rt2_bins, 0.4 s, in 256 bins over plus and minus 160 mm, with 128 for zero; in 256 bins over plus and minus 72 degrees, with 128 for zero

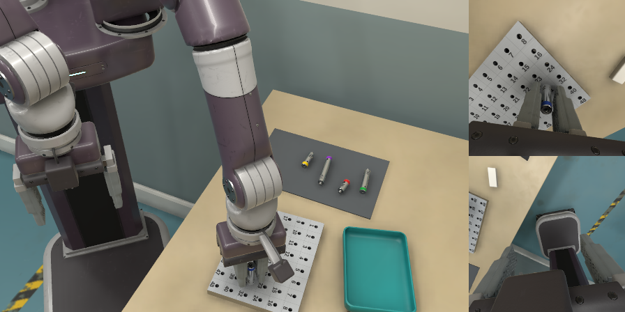R 410 53 208, 0 0 -100, 0 -100 0, 94. L 485 282 37, 0 0 -100, -3 -100 0, 21. Camera 892 140 722, -69 20 -70, 29 96 -1

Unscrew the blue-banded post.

0 128 128 128 128 128 128 0 129 128 128 128 128 66 199
